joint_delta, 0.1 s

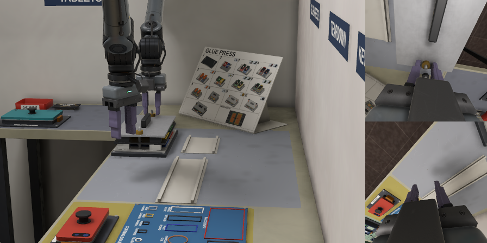R joints 29 71 -120 124 0 -51 -49, 48 -301 142, 0 0 -100, 52 85 0, 43. L joints -5 48 -84 112 2 -64 -6, 42 168 85, 0 0 -100, -100 1 0, 30. Torso joints 766. Base. Camera 380 -1779 556, -12 96 -25, 99 12 -1

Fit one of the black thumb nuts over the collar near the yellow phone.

R500499500500500500500500 L498525499548504477498500 B500500500
